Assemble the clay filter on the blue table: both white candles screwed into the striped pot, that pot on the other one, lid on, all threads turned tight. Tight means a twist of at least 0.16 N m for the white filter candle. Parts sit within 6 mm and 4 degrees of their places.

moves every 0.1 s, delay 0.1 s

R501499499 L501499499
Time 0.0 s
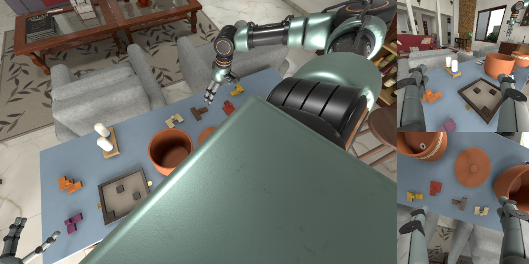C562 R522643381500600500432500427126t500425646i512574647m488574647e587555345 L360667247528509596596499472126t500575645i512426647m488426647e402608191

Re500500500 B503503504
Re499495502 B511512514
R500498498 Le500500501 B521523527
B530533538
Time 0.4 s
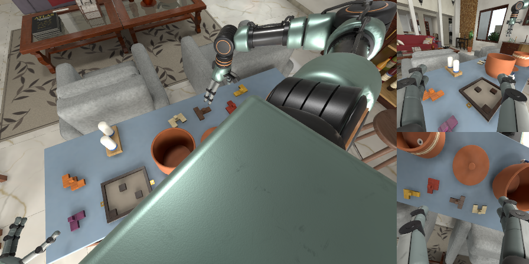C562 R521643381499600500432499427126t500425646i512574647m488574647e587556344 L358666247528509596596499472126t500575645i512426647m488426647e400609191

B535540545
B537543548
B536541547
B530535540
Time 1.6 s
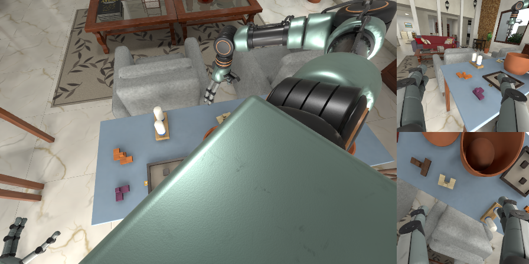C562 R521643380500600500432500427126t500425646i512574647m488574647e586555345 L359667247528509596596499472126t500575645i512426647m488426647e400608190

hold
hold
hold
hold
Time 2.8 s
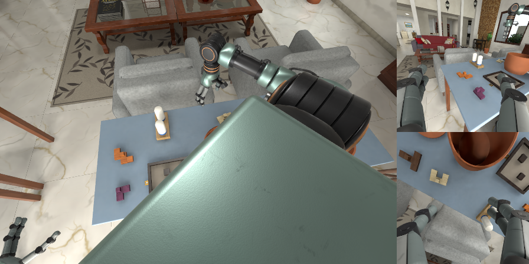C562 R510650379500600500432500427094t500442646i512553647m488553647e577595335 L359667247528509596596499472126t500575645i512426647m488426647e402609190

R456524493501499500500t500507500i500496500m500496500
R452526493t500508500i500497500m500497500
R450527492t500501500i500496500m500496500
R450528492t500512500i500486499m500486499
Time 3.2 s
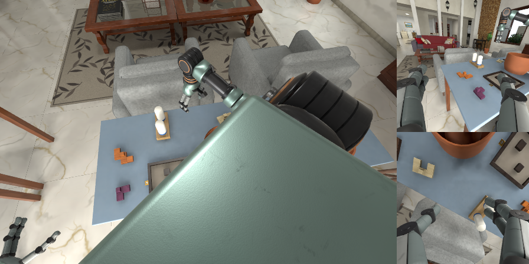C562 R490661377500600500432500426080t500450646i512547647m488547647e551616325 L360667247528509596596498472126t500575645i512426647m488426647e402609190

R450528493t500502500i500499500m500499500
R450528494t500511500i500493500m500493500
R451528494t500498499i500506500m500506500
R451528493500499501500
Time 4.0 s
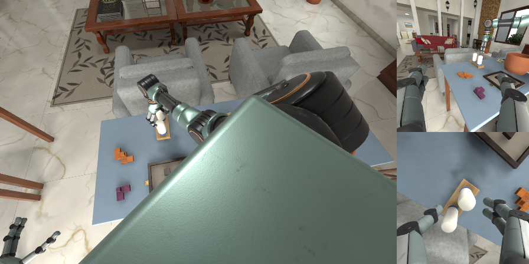C562 R449686372500600499433500426076t500453646i512546646m488546646e507615317 L360668247528509596596498472126t500575645i512426647m488426647e403609190

R494508499
R500503499
hold
R502499500
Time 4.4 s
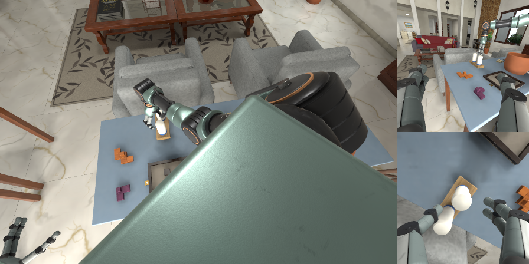C562 R446689371500600500433500426076t500453646i512546646m488546646e502612318 L360668247528509596596498472126t500575645i512426647m488426647e403609190

hold
R502502501t500505500i500495500m500495500
R502508501500500501500
R502513501i500495500m500495500
R502517501t500504499i500495500m500495500
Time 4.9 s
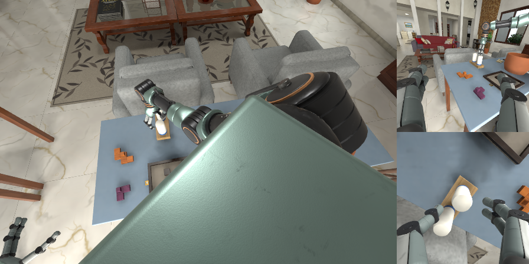C562 R446691372500600500433500426070t500456646i512543646m488543646e502612318 L360668247528509596596498472126t500575645i512426647m488426647e403609190

R502517500t500504500i500495500m500495500
R501512500t500505500i500495500m500495500
R501506500t500505500i500495500m500495500
Rt500505500i500495500m500495500
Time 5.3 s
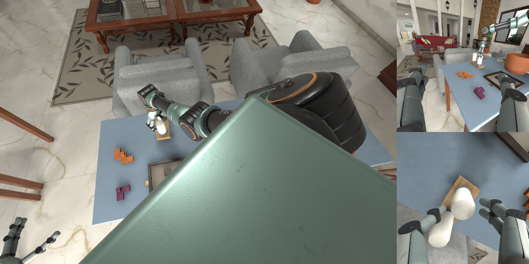C562 R446698372500600500433500426060t500460646i512538646m488538646e500609321 L360668247528509596596498472126t500575645i512426647m488426647e403609190

R502499499t500505500i500495500m500495500
Rt500505500i500495500m500495500
Rt500505500i500495500m500495500
Rt500505500i500495500m500495500
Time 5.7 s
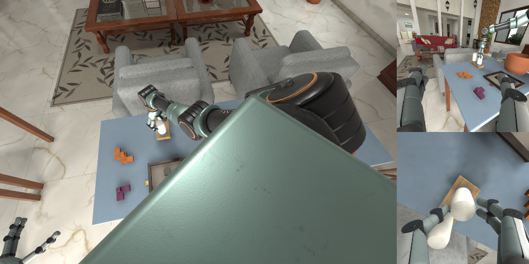C562 R446699372500600500433500426049t500466646i512532646m488532646e500609321 L360668247528509596596498472126t500575645i512426647m488426647e403609190

Rt500499500i500495500m500495500
Rt500499500i500495500m500501500
Rt500504499i500498500m500498500
Rt500511498i500496499m500495499
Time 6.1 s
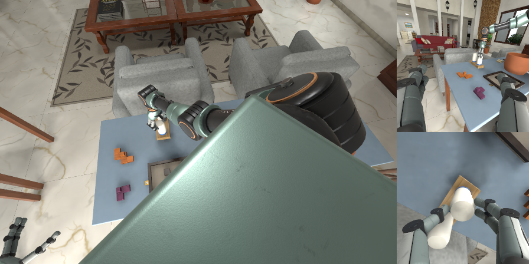C562 R446699372500600500433500426046t500466646i512528647m488530647e500609321 L360668247528509596596498472126t500575645i512426647m488426647e403609190

Rt500516496i500493498m500490498
Ri500491498
Rt500514496i500490497m500489497
Rt500514497
hold
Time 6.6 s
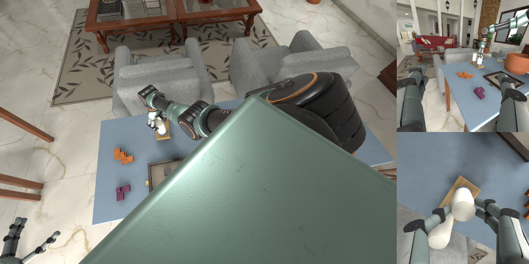C562 R446699372500600500433500426042t500469645i512528647m488530647e500609321 L360667247528509596596498472126t500575645i512426647m488426647e403609190

R502498499i500490498
hold
hold
hold
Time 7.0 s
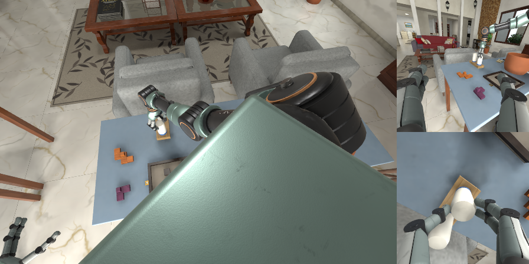C562 R446699372500600500433500426042t500469645i512528646m488530646e500609320 L360668247528509596596498472126t500575645i512426647m488426647e403609190

R501494500
R501490500
R503482500
R506475501500499500500
R516471506500494500500
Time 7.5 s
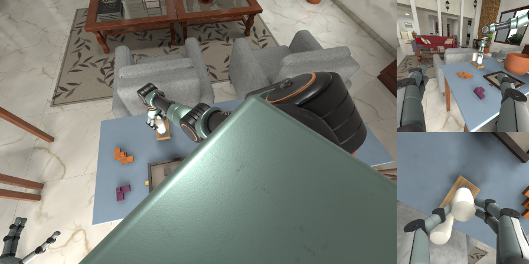C562 R447695372500600500433500426042t500469645i512528646m488530646e502611319 L360668247528509596596498472126t500575645i512426647m488426647e403609190

R527471512500489500500
R539472519500483500500
R546475523500477500500
R550477525500474500500
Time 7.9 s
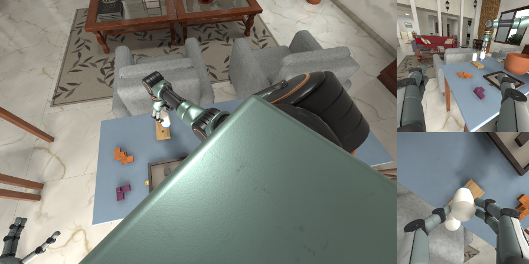C562 R457682377500600500446500416042t500469645i512528646m488530646e512616319 L360668247528509596596498472126t500575645i512426647m488426647e403609190

R551477525500473500500
R549478524500473500500
R549478524500474499500
R549477524500474499500
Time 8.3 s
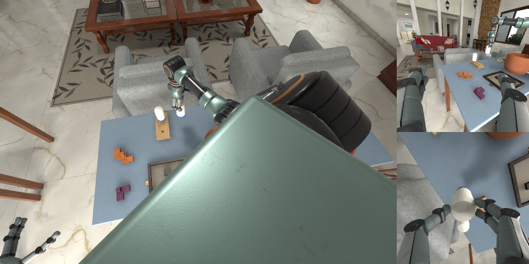C562 R479673388499600501484500401042t500469645i512528646m488530646e530616327 L360667247528509596596499472126t500575645i512426647m488426647e402609190

R549476524500473500500
R548478523500474500500
R544480521500477500500
R534484516500482500500
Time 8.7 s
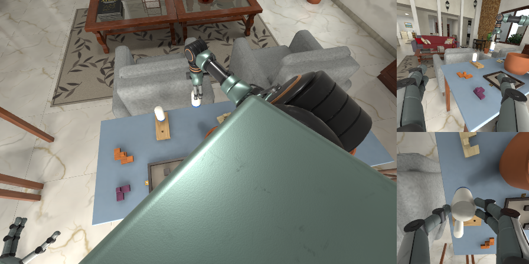C562 R500663399500600500523500403042t500469645i512528646m488530646e548609335 L360667247528509596596499472126t500575645i512426647m488426647e402609190

R522488510500488500500
R510494504500494499500
hold
R500498499500500500500
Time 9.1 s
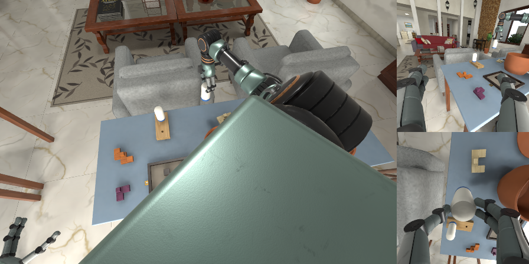C562 R510659404500600500542500409042t500469645i512528646m488530646e555604339 L360667247528509596596499472126t500575645i512426647m488426647e402609190

hold
hold
hold
B500499495
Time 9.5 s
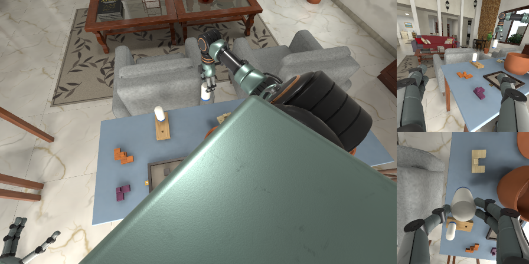C562 R510659404500600500542500409042t500469645i512528646m488530646e556603339 L360667247528509596596499472126t500575645i512426647m488426647e402609190

B499498486
R501499499 B498497475
B498496465
B497495456
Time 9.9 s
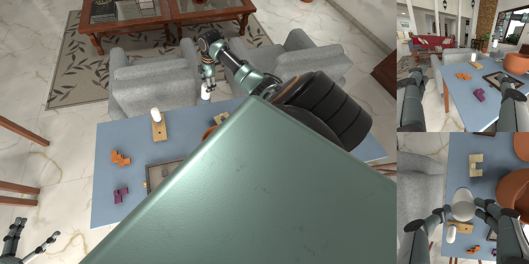C562 R510658404500600500542500409042t500469645i512528646m488530646e556604339 L360668247528509596596498472126t500575645i512426647m488426647e403609190

B496493447
B496492439
B496492434
B495492429
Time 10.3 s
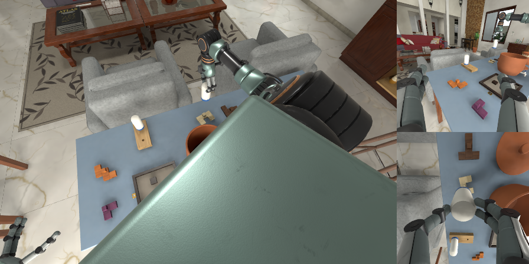C562 R510659404500600500542500409042t500469645i512528647m488530646e556603339 L360667247528509596596498472126t500575645i512426647m488426647e402609190

B495491426
B494490422
B494490420
B494491422
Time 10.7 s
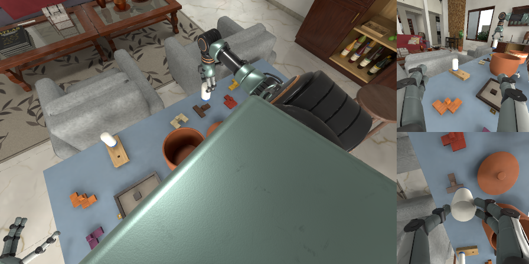C562 R510659404500600500542500409042t500469645i512528646m488530646e556603339 L360668247528509596596498472126t500575645i512426647m488426647e403609190

B495491424
B495491426
B495492431
B495493436
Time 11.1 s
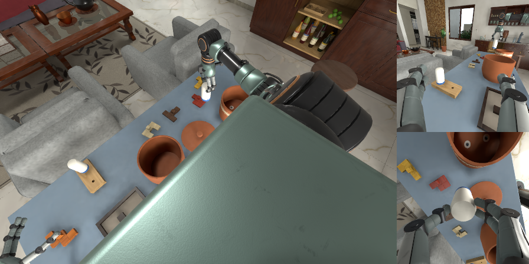C562 R510659404500600500542500409042t500469645i512528646m488530646e556603338 L360667247528509596596499472126t500575645i512426647m488426647e402609190

B496493444
B497494453
B498495461
B498497471
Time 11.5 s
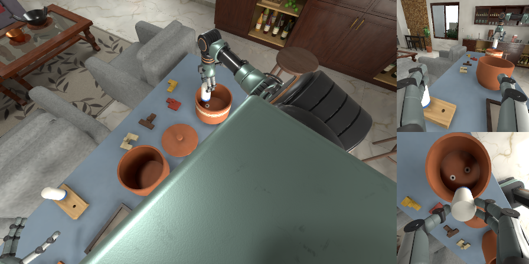C562 R510659404500600500542500409042t500469645i512528646m488530646e555603339 L360667247528509596596499472126t500575645i512426647m488426647e402609190

B499498480
B500499490
hold
hold
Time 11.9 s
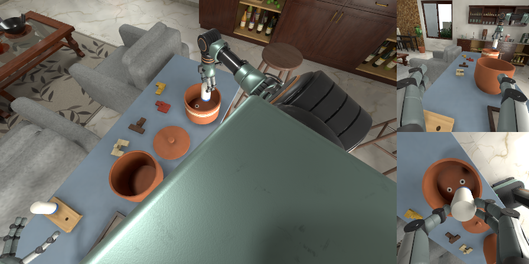C562 R510659404500600500542500409042t500469645i512528646m488530646e555603339 L360667247528509596596499472126t500575645i512426647m488426647e402609190

hold
hold
hold
R507509502500502500500
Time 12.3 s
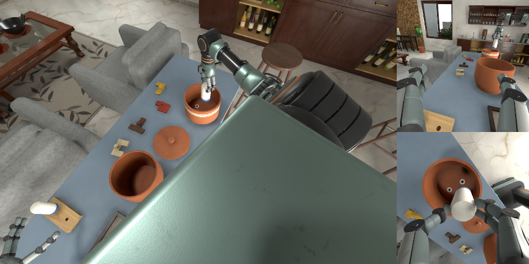C562 R510659404500600500542500409042t500469645i512528646m488530646e556604339 L360667247528509596596498472126t500575645i512426647m488426647e402609190

R511521505500505500500
R511534505500508500500
R508544504501509500500
R505548502501509500500
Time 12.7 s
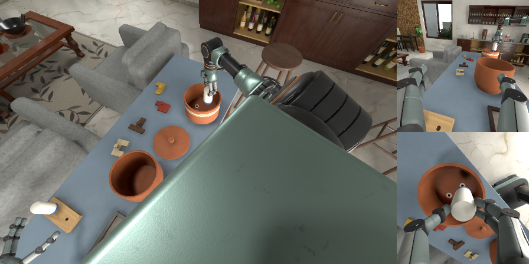C562 R514670406500600500534500406042t500469645i512528647m488530646e554605338 L360667247528509596596499472126t500575645i512426647m488426647e402609190

R502546500501508500500
R500537499501507500500
R500525498500505500500
R500512498500503500500
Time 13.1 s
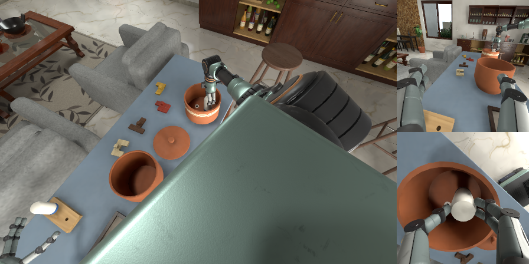C562 R514689407500600500523500403042t500469645i512528646m488530646e546608336 L360667247528509596596499472126t500575645i512426647m488426647e402609190

R501502499
hold
hold
R500500499
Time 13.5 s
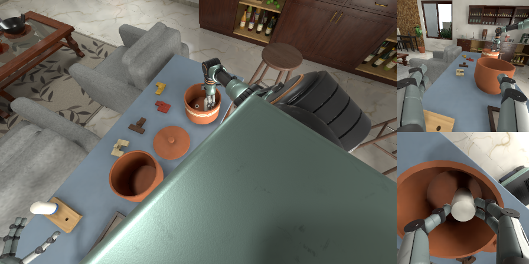C562 R514691407500600500521500402042t500469645i512528646m488530646e544608337 L360667247528509596596499472126t500575645i512426647m488426647e402609190

R500502500501501500500
R500504500501502500500
R500507499500502500500
R500508498500502500500
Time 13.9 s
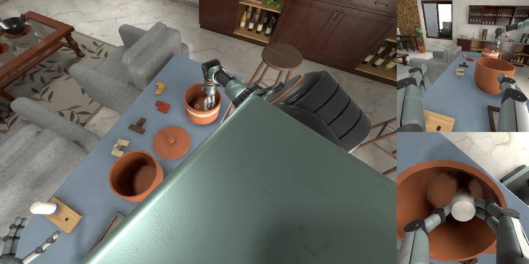C562 R514693407500600501519501402042t500469645i512528646m488530646e543608337 L360667247528509596596498472126t500575645i512426647m488426647e402609190

R500508499500503500500
R501505499
R501503499
hold
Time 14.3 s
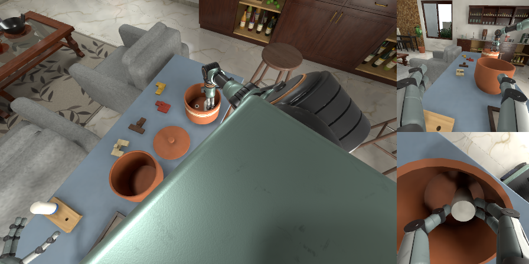C562 R514697407500600500516500401042t500469645i512528647m488530646e540608337 L360667247528509596596499472126t500575645i512426647m488426647e402609190

hold
hold
R500500499500512501500
R501500499500526501500
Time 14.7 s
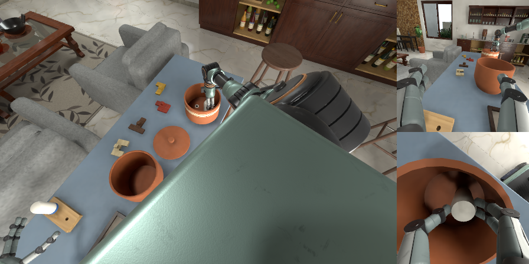C562 R514697407500600500514500401042t500470645i512528647m488530646e539608338 L360667248528509596596499472126t500575645i512426647m488426647e402609190

R501500499500540500500
R501500499500552500500
R501499499500557500500
R501499499500558500500
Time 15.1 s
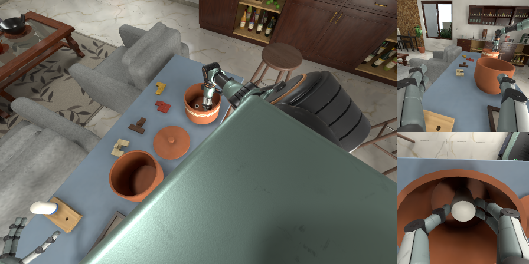C562 R514697407500600500451500413042t500470645i512528647m488530646e540608338 L360667248528509596596499472126t500575645i512426647m488426647e402609191

R501499499500557500500
R501499499500556500500
R501499499500556500500
R501499499500557500500
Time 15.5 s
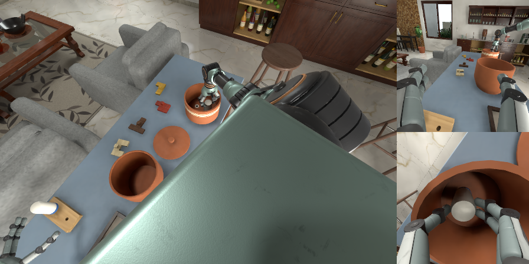C562 R514697406500600500402500481042t500470645i512528647m488530646e540608337 L360667248528509596596499472126t500575645i512426647m488426647e402609190

R501499499500557500500
R501499499500557500500
R501499499500556500500
R501499499500558500500i500489497m500489498
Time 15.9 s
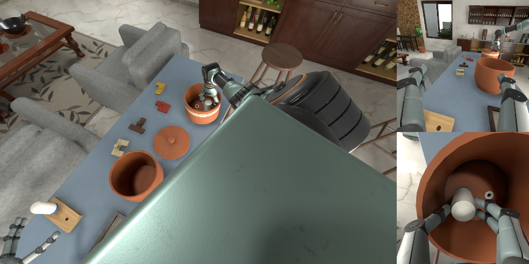C562 R514697406500600500422500562042t500470645i512528647m488530646e540608337 L360667247528509596596498472126t500575645i512426647m488426647e402609190

R501499499500557500500
R501499499500556500500
R501499499500557500500
R501499499500557500500
